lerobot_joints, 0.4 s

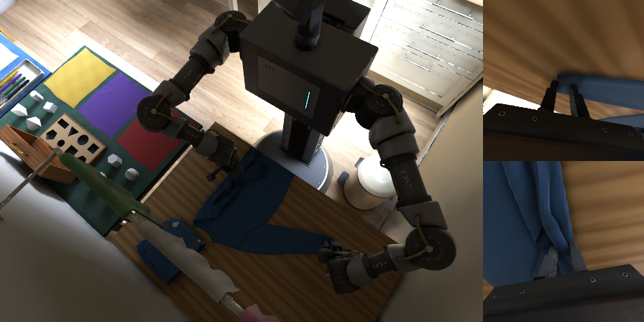R joints 90 6 -118 116 -64 -12 18, 381 -74 812, 0 0 -100, -1 -100 0, 24. L joints 87 52 -122 93 -67 23 -23, 380 393 797, -42 -23 -88, 48 -88 0, 24. Torso joints 733. Base. Camera 618 267 1949, -25 -28 -93, -60 79 -8
{"right_j1.pos": 89.8, "right_j2.pos": 5.6, "right_j3.pos": -118.5, "right_j4.pos": 115.5, "right_j5.pos": -64.1, "right_j6.pos": -12.1, "right_j7.pos": 17.9, "right_grip.pos": 22, "left_j1.pos": 86.6, "left_j2.pos": 52.2, "left_j3.pos": -121.6, "left_j4.pos": 92.9, "left_j5.pos": -66.6, "left_j6.pos": 23.1, "left_j7.pos": -23.3, "left_grip.pos": 22, "t1.pos": 733.5, "forward.pos": 0.0, "left.pos": 0.0, "turn_left.pos": 0.0}

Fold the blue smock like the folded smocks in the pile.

{"right_j1.pos": 89.8, "right_j2.pos": 5.6, "right_j3.pos": -118.4, "right_j4.pos": 115.3, "right_j5.pos": -64.1, "right_j6.pos": -12.0, "right_j7.pos": 17.8, "right_grip.pos": 18, "left_j1.pos": 86.2, "left_j2.pos": 51.6, "left_j3.pos": -121.4, "left_j4.pos": 92.6, "left_j5.pos": -66.4, "left_j6.pos": 23.2, "left_j7.pos": -23.0, "left_grip.pos": 16, "t1.pos": 733.2, "forward.pos": 0.0, "left.pos": 0.0, "turn_left.pos": 0.0}
